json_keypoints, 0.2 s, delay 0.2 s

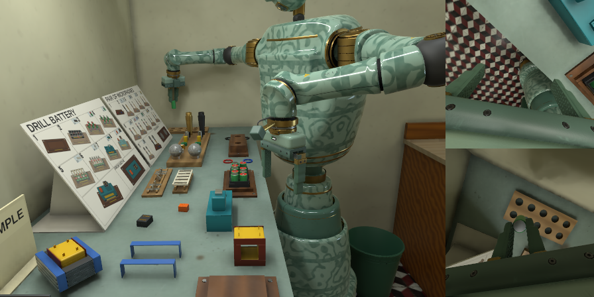R 284 -712 975, 1 -23 -97, -99 -12 2, 21. L 378 309 901, 0 0 -100, 0 -100 0, 110. Base. Camera 828 879 1198, -44 -85 -29, -88 47 -3
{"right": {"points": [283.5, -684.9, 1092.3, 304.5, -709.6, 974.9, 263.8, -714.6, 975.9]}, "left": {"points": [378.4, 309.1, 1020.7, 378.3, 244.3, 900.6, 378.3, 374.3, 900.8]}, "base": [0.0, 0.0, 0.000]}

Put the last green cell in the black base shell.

{"right": {"points": [295.3, -608.8, 1116.5, 306.2, -624.8, 997.6, 287.8, -633.0, 998.8]}, "left": {"points": [378.7, 309.7, 1020.4, 378.6, 244.8, 900.4, 378.6, 374.8, 900.5]}, "base": [-0.1, -0.2, 0.000]}
